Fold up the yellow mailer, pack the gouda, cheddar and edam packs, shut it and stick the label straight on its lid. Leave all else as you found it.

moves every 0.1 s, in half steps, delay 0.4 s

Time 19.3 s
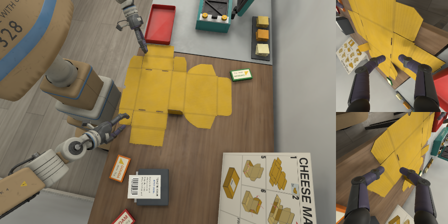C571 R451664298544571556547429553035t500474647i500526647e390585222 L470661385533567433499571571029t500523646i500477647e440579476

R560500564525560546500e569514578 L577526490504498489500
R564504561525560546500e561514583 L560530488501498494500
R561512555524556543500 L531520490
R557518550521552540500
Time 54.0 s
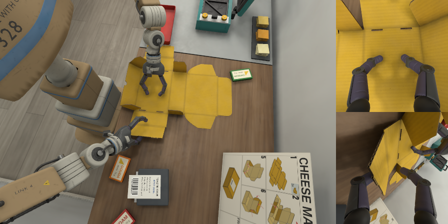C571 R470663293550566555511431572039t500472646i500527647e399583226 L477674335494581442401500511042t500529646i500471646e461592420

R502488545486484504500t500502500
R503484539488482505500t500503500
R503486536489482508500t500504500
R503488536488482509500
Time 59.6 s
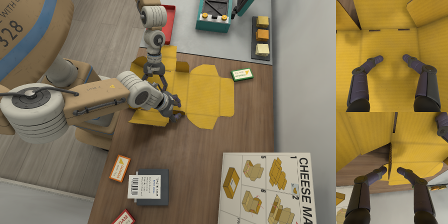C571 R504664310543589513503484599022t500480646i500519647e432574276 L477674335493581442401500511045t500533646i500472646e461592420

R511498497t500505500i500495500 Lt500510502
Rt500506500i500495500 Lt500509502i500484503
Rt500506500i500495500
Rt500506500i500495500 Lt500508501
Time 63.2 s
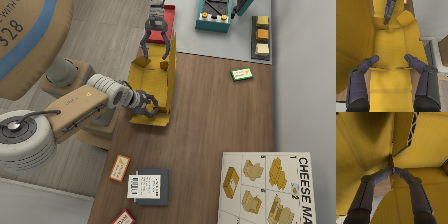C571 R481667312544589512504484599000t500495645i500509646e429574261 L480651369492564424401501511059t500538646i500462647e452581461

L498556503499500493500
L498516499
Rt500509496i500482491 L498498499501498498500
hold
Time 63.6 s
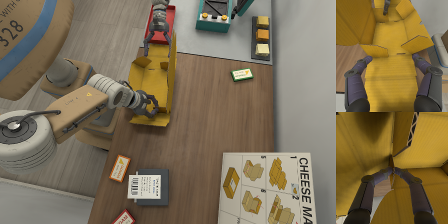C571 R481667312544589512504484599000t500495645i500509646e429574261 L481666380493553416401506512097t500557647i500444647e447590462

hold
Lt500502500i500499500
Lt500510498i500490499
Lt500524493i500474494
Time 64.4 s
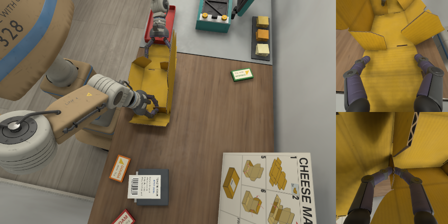C571 R481667312544589512504484599000t500495645i500508646e429574261 L482673381495553415401509511112t500565645i500436646e446595460

hold
hold
L497500477e510500487
L494504458499500497500
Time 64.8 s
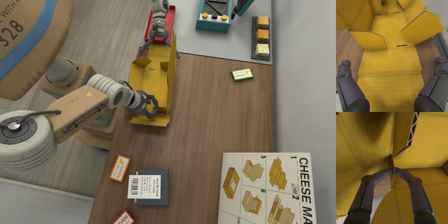C571 R481667312544589512504484599000t500495645i500508646e429574261 L481673380495553415401509511126t500600628i500400630e446595460

L494504446
L491504447500500496500
L492502449
L492500452
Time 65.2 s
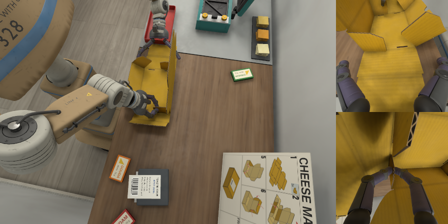C571 R481667313544589512504484599000t500495645i500508646e429574261 L481674378495553415401509511126t500602627i500398629e447595459

L495494468501498503500
L496490486501500507500t500494505i500507504
L497488498502500508500t500488510i500501500
L497490496502500508500t500499501i500502502
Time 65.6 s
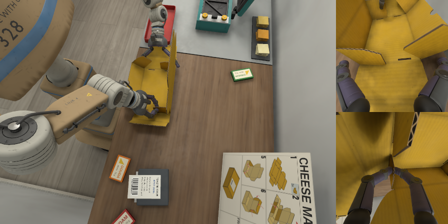C571 R481667312544589512504484599000t500495645i500509646e429574261 L480675367496553415401512512126t500602627i500398629e448598454

L500490496501500507500t500498501i500507506
L505490496501500507500t500494503i500518512
L505490498501500507500t500491505i500519511
L504492497501500507500t500488507i500519510
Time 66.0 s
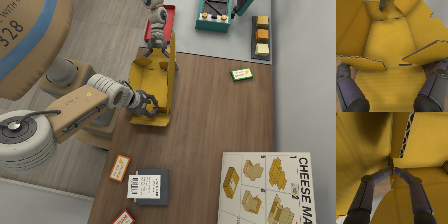C571 R481667312544589512504484599000t500495645i500508646e429574261 L479674364494553416401507511126t500596631i500402631e449598452

L504494497t500489507
L504494497t500484510i500520508
L504496497501502503500t500485509
Lt500485508i500518507
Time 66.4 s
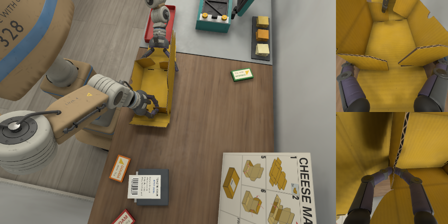C571 R481667312544589512504484599000t500494645i500508646e429574261 L481672364492553416401502511126t500594632i500409637e450597451

L500496496t500486507i500516506
Li500516506
Rt500508497i500482491 Lt500487506
L498498495
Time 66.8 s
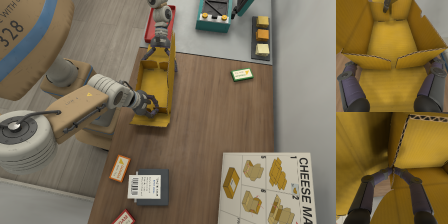C571 R481667312544589512504484599000t500494645i500508646e429574261 L482672365490553416401500512126t500588637i500417640e451597450

R498498499500500500500
hold
hold
hold
hold
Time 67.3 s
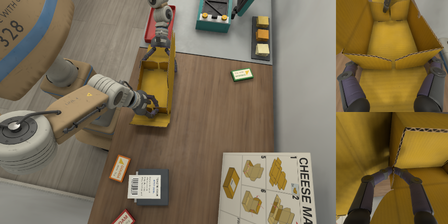C571 R481667312544589512504484599000t500494646i500508646e429574261 L482672365490553416401500512126t500586638i500419640e452597449

R498498499
hold
hold
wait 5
Rt500508496i500485492 Lt500489505i500514506
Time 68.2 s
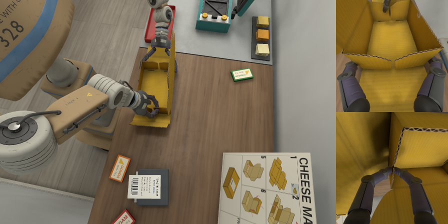C571 R481666312544589512504484599000t500494646i500508646e429574261 L482672364490553416401500512126t500586638i500418640e452597449

R497500498t500503498i500493497 Lt500492504i500509504
R496504500t500499500i500501500 Lt500494503i500506503
Rt500497500i500503500 Lt500496503i500505503
Rt500496500i500505500 Lt500496502i500504502
Rt500486500i500513500 Lt500497502i500503502
Ri500510500 Li500503502
Rt500492500 Lt500497502i500503502
Li500504502
Lt500496502
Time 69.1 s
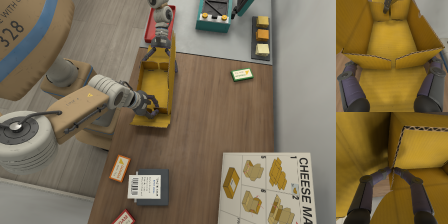C571 R481667312544589512504484599004t500490646i500511646e429574262 L482672364490553416401500512126t500587638i500416640e452597449

hold
Li500505502
R497494498 Lt500496502
R494466494506498501500 L498498499
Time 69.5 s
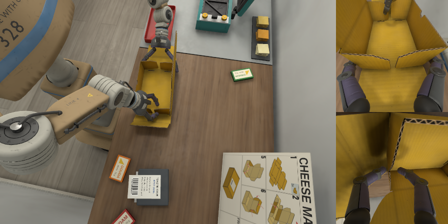C571 R481667312544589512504484599026t500478646i500520646e429574262 L482672364490553416401500512126t500589637i500413639e452597449

R489428487512498502500 L498502499
R482410467526498503500 L497504498
R474412449541498505500
R467428429554500503500t500504499i500495499e403486363 L497502498
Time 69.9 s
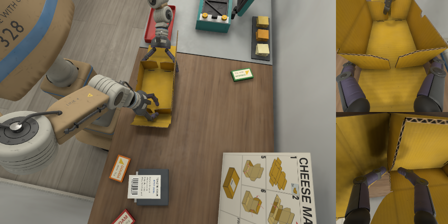C571 R481667312544589512504484599026t500478646i500521646e429574261 L482672364490553416401500512126t500589637i500413638e452597449

R462442412561500502500t500501500i500499500
R461466398565502498500
R462492389568506493500
R466538401562506487500
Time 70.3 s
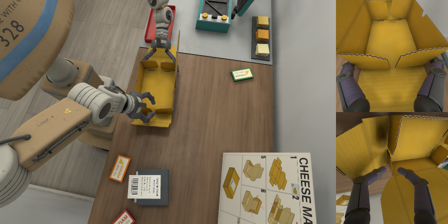C571 R477651307542586528503467594026t500478646i500521646e422567244 L482673364490553416401500512126t500590636i500412637e452597449

R473582425548504484500 Lt500496502i500508504
R482594462527502488500 L497500501
R490576494
R499544527
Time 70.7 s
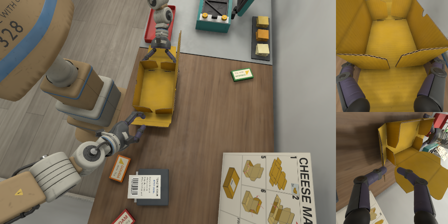C571 R470644288543565562505430571023t500480646i500519646e395571221 L482673364490553416401500512126t500590636i500411637e452597448

R501520551501500498500t500499500i500501500
R501506547501496498500
R499500530500490500500t500497500i500504500
R502486529499484502500t500497500e533488511
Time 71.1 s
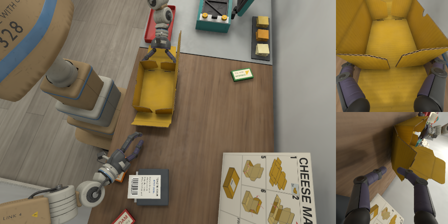C571 R467659278549546574500415553023t500480646i500520646e389587222 L482673364490553416401500512126t500590635i500412637e452597449

R507470545500480500500t500497500i500504500e542480515
R511464561498476499500t500497500i500504500
R511466570496474500500t500496500i500504500
R513476574495472502500i500504500
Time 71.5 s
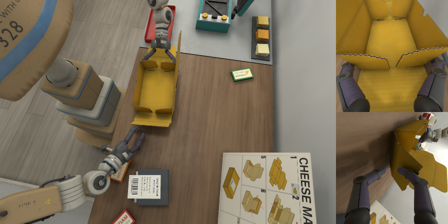C571 R467663286547545576498415552026t500478646i500521646e392590225 L482673364490553416401500512126t500590635i500412637e452597448

R514486570495472502500t500498500i500504501
R508492548497482501500t500499500i500504501
hold
R498496503500498500500i500503500
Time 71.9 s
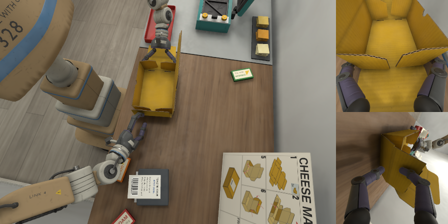C571 R469657298533546582489415552034t500474646i500525646e401586229 L482673364490553416401500512126t500590635i500411636e452597448

Lt500496502i500508505
hold
hold
hold
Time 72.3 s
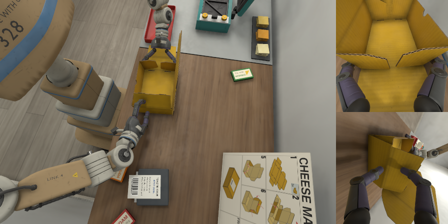C571 R471655308522548585483416552040t500472646i500528647e409585235 L482673364490553416401500512126t500590635i500412637e452597449

hold
Ri500500501
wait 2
Ri500499500
R498498503
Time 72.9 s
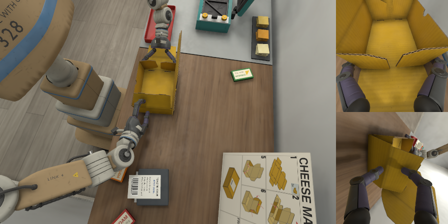C571 R471655308521548585482416552041t500472646i500529646e410585236 L482673364490553416401500511126t500591635i500411637e452597449

Lt500494504i500513506
Lt500489506i500520509
R496496503497502498500 Lt500486507i500524510
R495498509487504495500i500499500 Lt500486507
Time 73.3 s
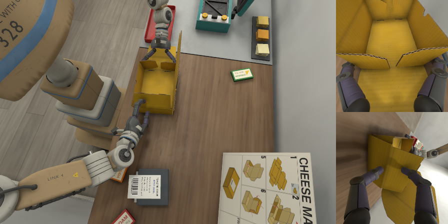C571 R471655308521548585482416552041t500472646i500529647e410585236 L482673364490553416401500511126t500591635i500411637e452597449

R497500514477506492500 Li500521508
R501506519472508489500
R507512520467510486500i500498499 Lt500489506
R512518520458516481500
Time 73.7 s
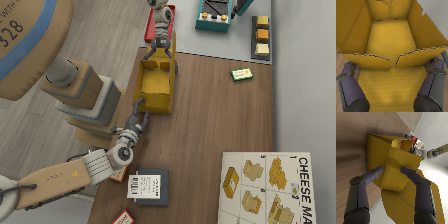C571 R471655309523550584482417554040t500472646i500528647e410584236 L483673364491553416401500511126t500588637i500416639e452597449

R516524520451522477500t500499500i500499500e532490529
R520532518446526474500e543500550
R523540515441532474500t500502500i500498500
R525544509443536479500t500507498i500491498
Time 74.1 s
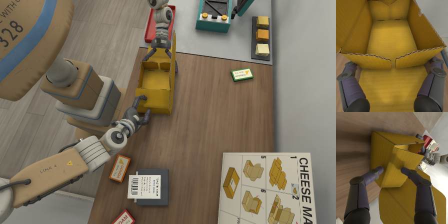C571 R472658312533564570479433571040t500472646i500528646e411581235 L483673364490553416401500512126t500587638i500417640e452597449

R524544507444538485500
R525544505445540492500t500505499
R518536505454536497500t500504500i500492499
R507518504475520500500t500505499i500493499
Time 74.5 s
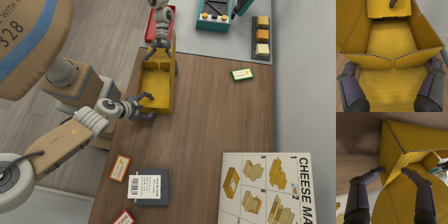C571 R477665315555576534487468594040t500472646i500529647e418581244 L483673364490553416401500512126t500586638i500418640e452597449

Rt500507499i500493499
R497502498t500509498i500493499
Rt500509498i500492498
Rt500506499i500496500 Lt500489505i500520508
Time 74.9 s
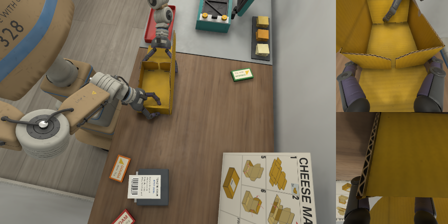C571 R482673315563578492510502600029t500476645i500522645e426590268 L483673364490553416401500512126t500586638i500418640e452597449

R497502501t500511497i500490497
R497502498501502498500t500513496i500488496
R497502496502500497500t500515495i500486495
R497502494i500485495
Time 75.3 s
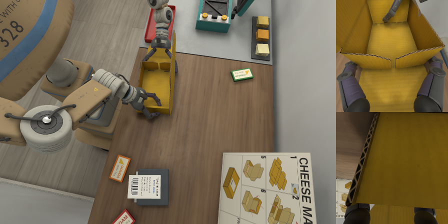C571 R482673315563577490511503599024t500478645i500519645e426591271 L483673364490553416401500512126t500586638i500418640e452597449

R497502494504498500500t500515495i500483494
R497502494504498500500t500515494i500481493
R498502492504498500500t500515494i500480492
R498502492504498500500t500516494i500478492
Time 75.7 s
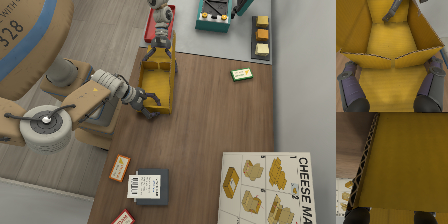C571 R482673314564576491511503599022t500480645i500519645e426591271 L483673364490553416401500511126t500586638i500418640e452597449

R496502491504498500500i500477491
Rt500516494i500475490
R498502492t500516493i500473488
Rt500516493i500472487
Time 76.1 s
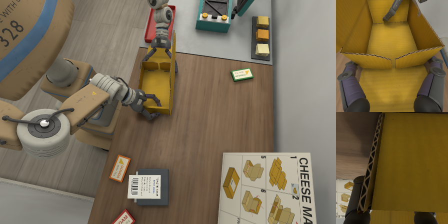C571 R482673314565576494509501600021t500482645i500519645e426590268 L483673364490553416401500511126t500586638i500418640e452597449

Rt500517492i500471486
Rt500518492i500469486
hold
Rt500519491i500468484
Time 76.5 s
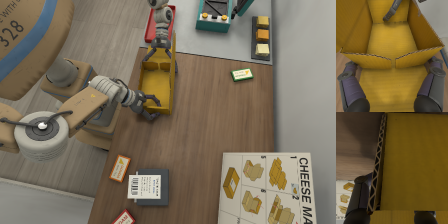C571 R482673313565576496508499600020t500483644i500520646e426590267 L483673364490553416401500511126t500586638i500418640e452597449

Rt500521491i500468484
Rt500519491i500473486
Rt500515494i500482492
Rt500521490i500474486
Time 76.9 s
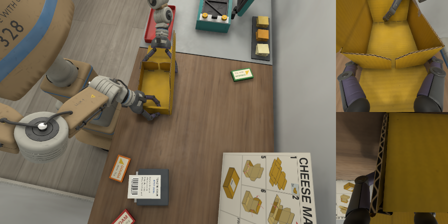C571 R482674313565576495508499600014t500485644i500515645e426590266 L483673364490553416401500511126t500586638i500418640e452597449

Rt500521489i500473484
Rt500524487i500470482
Ri500469481
Rt500525486i500468480
Ri500467479
Rt500526485i500466478
hold
Rt500527484i500465476
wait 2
R497504505500498496500
R497508505501498489500
R495510504500500488500
R495514504501500489500t500521489i500473484
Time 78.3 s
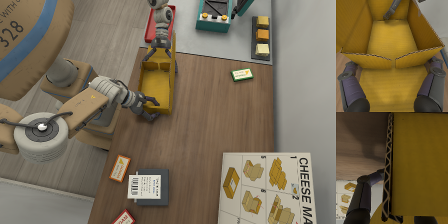C571 R482674312565576495509500600002t500490643i500509644e426590266 L483673364490553416401500512126t500586638i500418640e452597449

R495514504501500494500t500507497i500490496
R496516503500498496500t500499500i500501500
R496518503501498494500t500498500i500502500
R495518502499500493500i500502500
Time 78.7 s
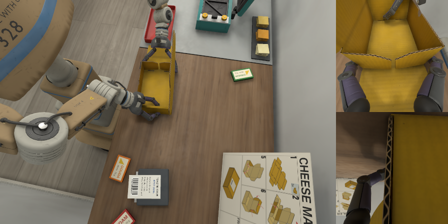C571 R482674312569572494508500600002t500490643i500508643e425590267 L483673364490553416401500511126t500586638i500418640e452597449

R496518500499500493500
hold
R496516500
hold
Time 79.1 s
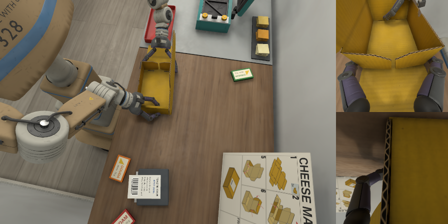C571 R482674312572569495508499600007t500486644i500510644e426590267 L483673364490553416401500511126t500586638i500418640e452597448

Rt500502499
R496518500498502487500
R496520500497502485500
R495522502498500483500
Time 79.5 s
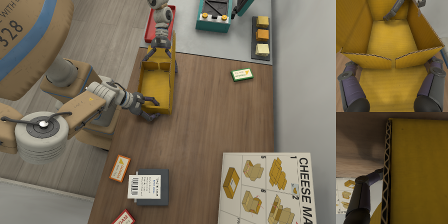C571 R482675312571570496508499600009t500486644i500511644e425590267 L483673364490553416401500511126t500586638i500418640e452597448

R495524502498500483500t500502499
hold
hold
R493526501496500482500t500503499
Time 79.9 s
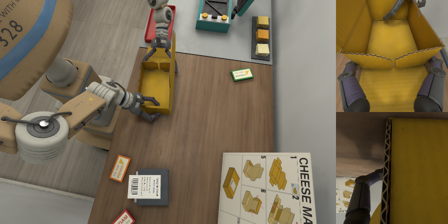C571 R482674312572569495508499600009t500486644i500511644e425590267 L483673364490553416401500511126t500586638i500418640e452597448

R493528501496500479500
R493530501496502479500
hold
R491532500495500481500
R498498499500500500500t500503499 L498498499
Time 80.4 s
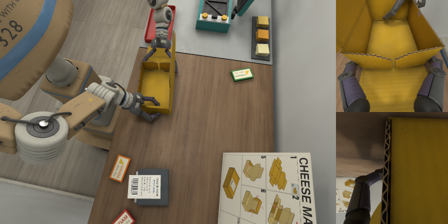C571 R482674312572569496508498600009t500486644i500511644e425590266 L483673364490553416401500511126t500586638i500418640e452597448

hold
Rt500500501i500496499 L498498499t500488506
Rt500499501i500496499
hold
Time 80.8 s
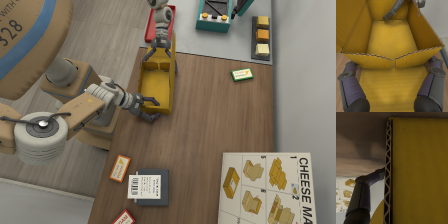C571 R482675312573568496508497600009t500487643i500513644e425590265 L482673365490553416401500511126t500586638i500418640e452597448

R498500503
R497504505498500495500
R495508504497500494500t500501499
R495510504498502492500i500498499
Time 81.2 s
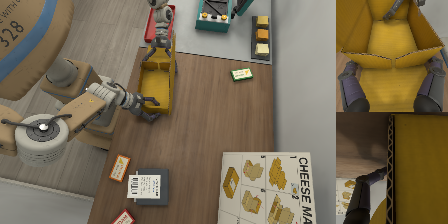C571 R482674312571570496508498600008t500487644i500512644e425590265 L483673364490553416401500511126t500587638i500419641e452597449

R495512504499502490500t500502499
R494514503498502487500i500498499
R494516503496502486500
hold
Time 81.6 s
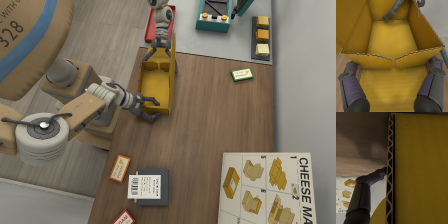C571 R483674312572569496507498600008t500486644i500511644e425590266 L483673365490553416401500512126t500587638i500419641e452597449

Rt500503499
hold
hold
R494516503495506488500t500497500i500506501
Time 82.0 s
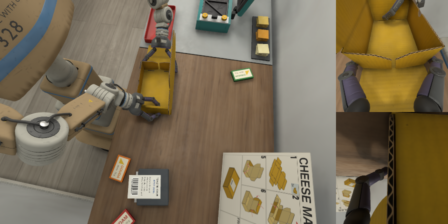C571 R483674312574568497506498600008t500486644i500511644e426590266 L483673365490553416401500512126t500587638i500419641e452597449

R494516503493508487500t500494501i500509502
R494516503491508488500t500491502i500511503
R493516505491508488500t500494502i500507502
R493518505
R492520507494506485500
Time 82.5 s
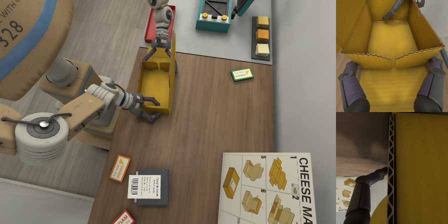C571 R483674312573568496507498600009t500486644i500512644e425590266 L483673365490553416401500512126t500587638i500419641e452597449

R492522507494506483500
R492522507494506483500
R492524507 Lt500487506i500518506
hold
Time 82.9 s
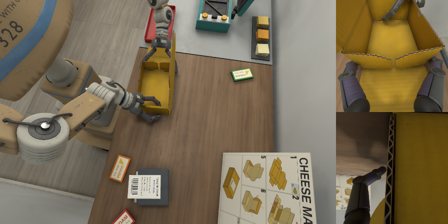C571 R483674312573568493509500600027t500478646i500522646e425592267 L483673365490553416401500512126t500587638i500419641e452597449

hold
R493514505497504498500t500499500i500501500
R494504503500502509500
R497484501498502503500t500499500
R500464500500502496500
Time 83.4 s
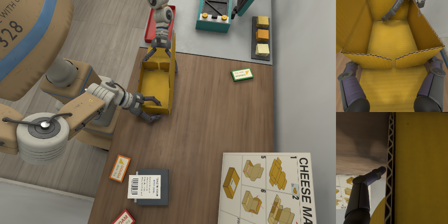C571 R483674312574567494509499600027t500478646i500522646e425591267 L483673365490553416401500512126t500587638i500419641e452597448

R499456497500502496500
R497458496501500498500e502486488
R497472496
hold
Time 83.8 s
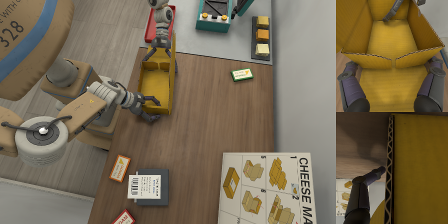C571 R482674312569572495508499600029t500477646i500523646e424592265 L483673365490553416401500512126t500587638i500419641e452597449

hold
hold
R498498499
hold
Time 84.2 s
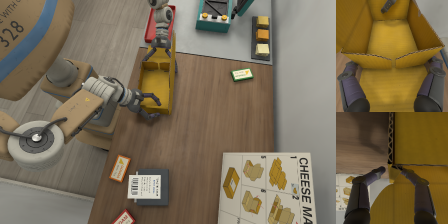C571 R482666312570572496508498600029t500477646i500523646e424589262 L483673364490553416401500512126t500587638i500419641e452597449

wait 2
R498514499499500502500t500501500i500499500
R499528497498500503500
R499534497500502504500
R501530498499502502500
R497526501499500493500
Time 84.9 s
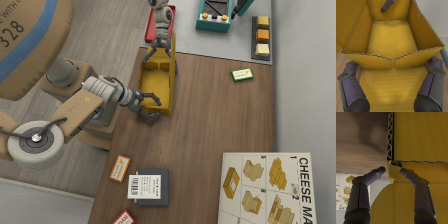C571 R482666312570571495508498600029t500477646i500523646e424589262 L483673364490553416401500512126t500587638i500419641e452597449

R496518500498500483500
R494512499499500481500
R492516498498500483500
R492522498497500485500
